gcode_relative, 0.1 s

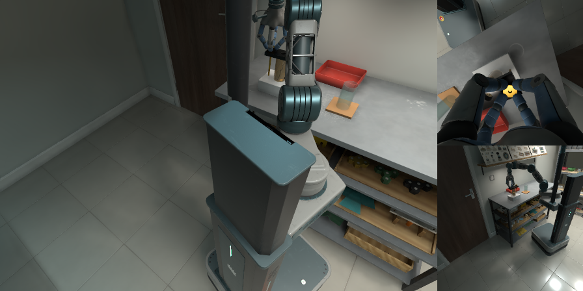R 415 495 1068, 0 0 -100, 82 57 0, 21, tips 0 -20 155, 19 0 155, 0 21 156, -21 0 156. Base. Camera -393 -228 1564, 39 57 -73, 80 -60 -5

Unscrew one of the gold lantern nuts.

G91 G1 X0.0 Y0.0 Z0.0 A-0.1 B0.1 C12.5 S6.2
